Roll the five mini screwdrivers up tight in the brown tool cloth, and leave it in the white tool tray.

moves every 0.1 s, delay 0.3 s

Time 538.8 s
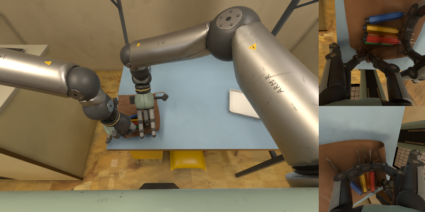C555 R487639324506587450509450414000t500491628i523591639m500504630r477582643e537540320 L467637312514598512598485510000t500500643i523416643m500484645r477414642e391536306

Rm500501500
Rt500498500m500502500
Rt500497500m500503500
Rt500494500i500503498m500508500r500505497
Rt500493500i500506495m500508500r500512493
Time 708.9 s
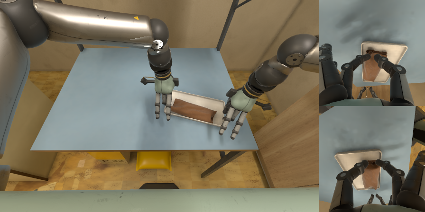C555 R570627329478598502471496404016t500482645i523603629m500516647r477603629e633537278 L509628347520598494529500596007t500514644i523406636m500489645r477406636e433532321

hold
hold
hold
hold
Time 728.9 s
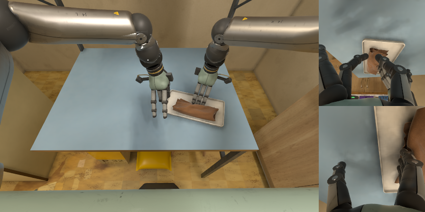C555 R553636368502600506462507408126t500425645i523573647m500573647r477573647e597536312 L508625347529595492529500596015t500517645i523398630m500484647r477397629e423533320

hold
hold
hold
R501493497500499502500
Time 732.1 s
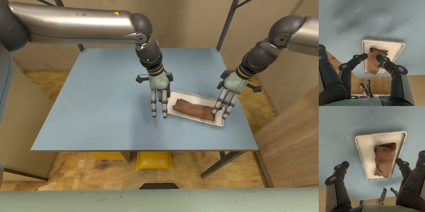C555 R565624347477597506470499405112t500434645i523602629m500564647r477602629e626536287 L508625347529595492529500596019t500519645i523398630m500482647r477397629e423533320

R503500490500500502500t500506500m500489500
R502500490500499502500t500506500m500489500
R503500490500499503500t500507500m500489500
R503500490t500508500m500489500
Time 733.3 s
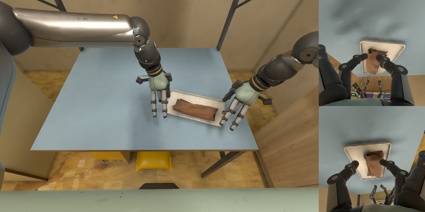C555 R570626336467594507471497404048t500459645i523602629m500525647r477602629e636541272 L508627349533594490529500596019t500519645i523398630m500482647r477397629e422536320

R502503497501500503500t500512500 L500505503498500497500
R501503497500500503500 L500505503498500497500
R501503496500500503500t500506498i500498502m500489496r500498502 L500505502499500497500
R501503496501500503500t500501500i500501500m500499500r500501500 L499505502499500497500
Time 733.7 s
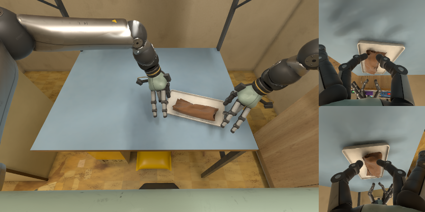C555 R571627335462592508470496405030t500470645i523602629m500519646r477602629e638543268 L508630351537592487529501596019t500519645i523398630m500482647r477397629e421539320

R501503496501500503500t500503500 L499505502499500497500
R501502496501500503500t500505499i500499500m500497499r500500501 L500505502499500497500
R501503497501500503500t500513496i500496503m500482493r500495504 L500505503499500497500
R501503497500500503500t500501500i500501499m500502501r500499500 L500504503499500498500
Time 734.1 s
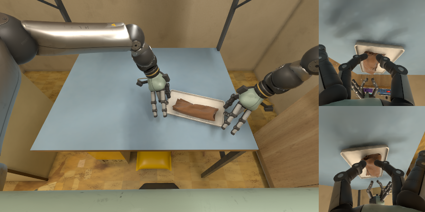C555 R571628334459591509470496405018t500477644i523602630m500513645r477602630e639545265 L509632352540590485530502596019t500519645i523398630m500482647r477397629e420542321

Rt500500501i500502498r500501499 L500502501499500499500
Rt500496502i500502498r500502498 L499500499
R499499499i500504496r500505496
Ri500504496
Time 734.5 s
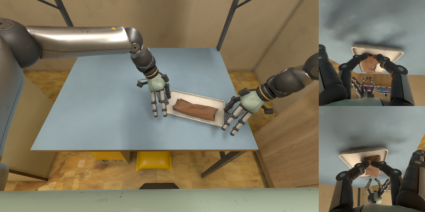C555 R572630333454588509471495405007t500484643i523598634m500508644r477597634e640547262 L509635353544588483530503595019t500519645i523398630m500482647r477397629e420545321

Ri500508493
hold
Ri500506495r500502498 L500500500
Ri500501498
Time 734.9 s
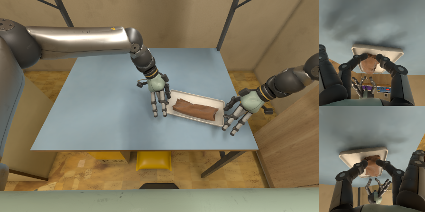C555 R572630333454588509471495405018t500481645i523597634m500517647r477600631e640547262 L509635353544588483530503595019t500519645i523398630m500482647r477397629e420545321

L500499499
Rr500502498
Rr500503497
Ri500500501
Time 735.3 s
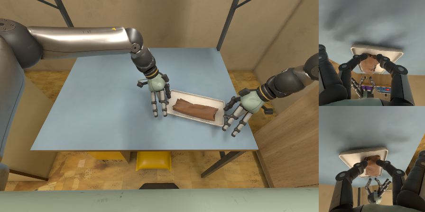C555 R572630333454588509471495405018t500481645i523602629m500517647r477601631e640547262 L509635354544588483530503595019t500519645i523398630m500482647r477397629e420545321

R499500499
R499501499501500501500i500500501
R499503498
R500503498500501501500
R500503499
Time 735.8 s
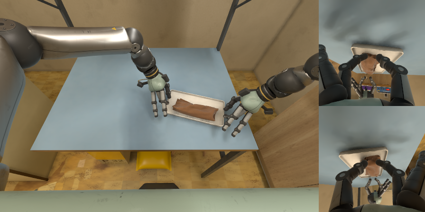C555 R572630333454588509471495405018t500481645i523603629m500517647r477601631e640547262 L509635354544588483530503595019t500519645i523398630m500482647r477397629e421545321

R499503499500500501500
R499503499501500501500
R499503499
R499503498500500501500
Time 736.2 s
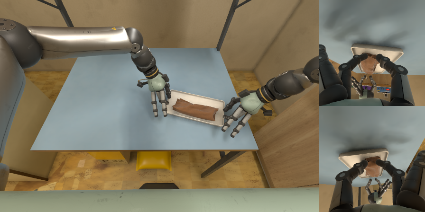C555 R572632333453588510470495405018t500481645i523602630m500517647r477601631e641548261 L509635354544588483530503595019t500519645i523398630m500482647r477397629e421545321

R499503499500500501500
R499502499
hold
hold
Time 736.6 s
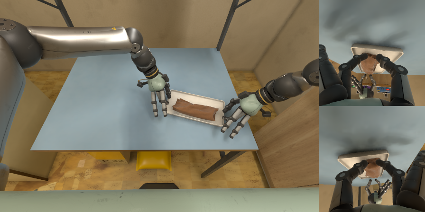C555 R572634332451587510470495405018t500481645i523602630m500517647r477601631e641548261 L509635354544588483530503595019t500519645i523398630m500482647r477397629e421545321

hold
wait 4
L504496498499501503500t500503500m500497500
L508493496498501506500t500507500m500493500
L511491495498501507500t500510500m500490500
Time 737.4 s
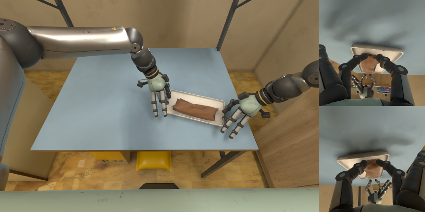C555 R572634332451587511470495405018t500481645i523602630m500517647r477601631e641549261 L509635354544588483530503595019t500519645i523398630m500482647r477397629e421545321

L510493495498500507500t500512500m500489500
L510495496497500507500t500513500m500488500
L510497496497501506500t500511500m500490500
L510497496497501506500
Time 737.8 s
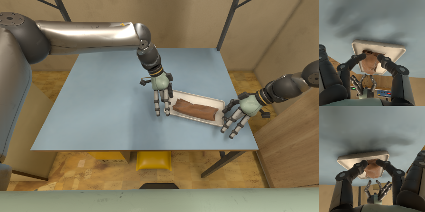C555 R572634332451587511470495405018t500481645i523602630m500517647r477601631e641549261 L512633352537591481530508595029t500524645i523398630m500477647r477397629e428542322

L510498495497501506500
L511499494497501506500
L509500494497501506500
L505499496
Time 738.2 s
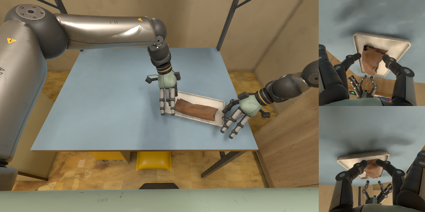C555 R572634332451587511470495405018t500481645i523602630m500517647r477601631e641549261 L517631351528593477530515594053t500536645i523398630m500465647r477397629e439539323

hold
hold
hold
hold
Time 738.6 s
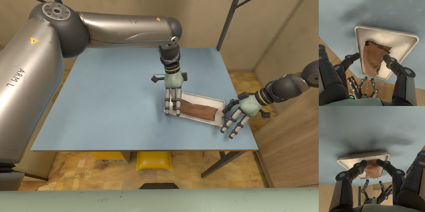C555 R572634332451587511470495405018t500481645i523602630m500517647r477601631e640549261 L520631349521594473530521593056t500537645i523398630m500464647r477397629e450538322

L501503499501500503500
L503507500501501505500
L503508500501501505500
R499499499 L501507500501500504500
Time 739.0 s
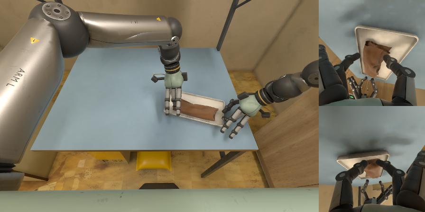C555 R572634332451587511470495405018t500481645i523602630m500517647r477601631e641549261 L521631349521594473530521593056t500537645i523398630m500464647r477397629e450538322

L500506499501500502500
L500505499
L499505499
L499505499
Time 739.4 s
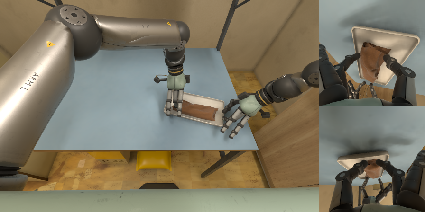C555 R572635332451587511470495405018t500481645i523602630m500517647r477601631e640549261 L521634350514595474529522593056t500537645i523398630m500464647r477397629e457539321

L500503499
hold
hold
hold
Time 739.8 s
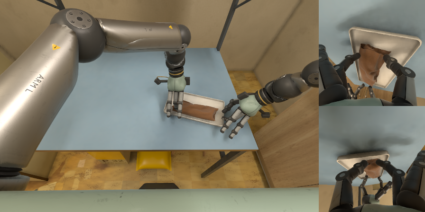C555 R572634332451587511470495405018t500481645i523602630m500517647r477601631e641549261 L522637350513596474529521593055t500537645i523398630m500464647r477397629e458541321

hold
Lt500502500
L499500498
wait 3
L498500498t500497500m500504500
L497500497t500493500m500507500
Lt500490500m500510500
L497500496t500488500m500511500
Lt500491498i500502502m500515496r500503502
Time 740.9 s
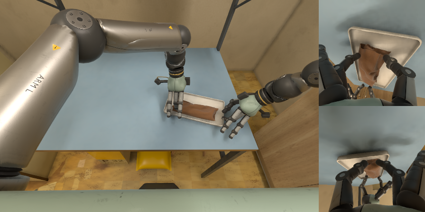C555 R572634332451587511470495405018t500481645i523602630m500517647r477601631e641549261 L522637350513596475529521593053t500536645i523398630m500465647r477397629e458541321

L498500497t500480494i500506505m500530488r500506505
L498500497t500473489m500539480r500506505
L498499497t500478492i500506505m500528487r500506505
L498499497t500488497i500506505m500510498r500506505
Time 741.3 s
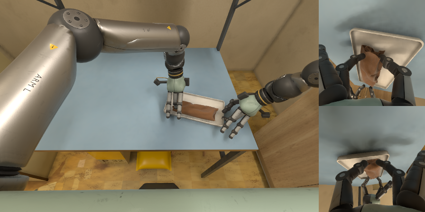C555 R572634332451587511470495405018t500481645i523602630m500517647r477601631e641549261 L521637349513596474529521593028t500525644i523398630m500480645r477399630e457541321

L497499497t500494499i500507505m500503501r500507505
Lt500496500i500507505m500500503r500507504
Lt500497500m500498503r500507504
Lt500499501i500505503m500497503r500507504
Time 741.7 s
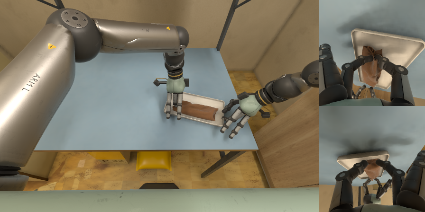C555 R572634332451587511470495405018t500481645i523602630m500517647r477601631e641549261 L521638349513596474529521593000t500514641i523404635m500497639r477405635e456541321

Lt500500501i500503501m500497502r500506504
Li500500499m500497502r500503502
Lt500500501i500499499r500498499
Li500498499r500495497
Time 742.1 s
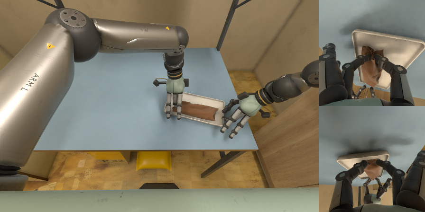C555 R572634332451587511470495405018t500481645i523602630m500517647r477601631e641549261 L520638348513596474529521593002t500513643i523412641m500493643r477414641e456541321

Li500498499
Li500498499r500496497
Lt500495499i500496498m500506498r500496497
Lt500487495i500498499m500519491r500498499
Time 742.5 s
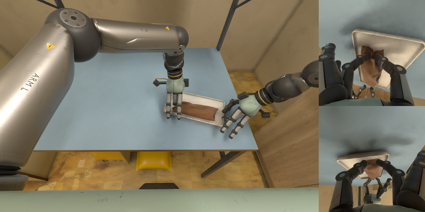C555 R572634332451587511470495405018t500481645i523602630m500517647r477601631e641549261 L521638348513596474529521593005t500514644i523412640m500491645r477413641e456541321

Lt500479489i500502501m500530481r500502501
Lt500477488i500502501m500532479r500506504
Li500504502r500507504
Lt500477487i500506503r500507504
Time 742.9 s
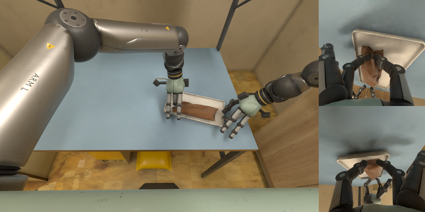C555 R572634332451587511470495405018t500481645i523602630m500517647r477601631e641549261 L521638348513596474529521593000t500511643i523409638m500494644r477409638e456541321

Li500507504r500507504
Li500507504r500506503
Li500506503
Lr500503501
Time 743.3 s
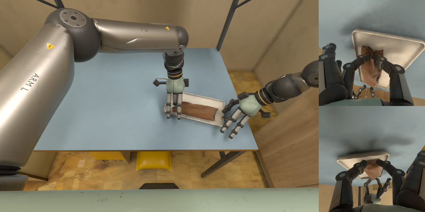C555 R572634332451587511470495405018t500481645i523602630m500517647r477601631e641549261 L521638348513596474529521593000t500511643i523414641m500494644r477417642e456541321

L499497499
L499495499i500502501
L499494499
L499495498
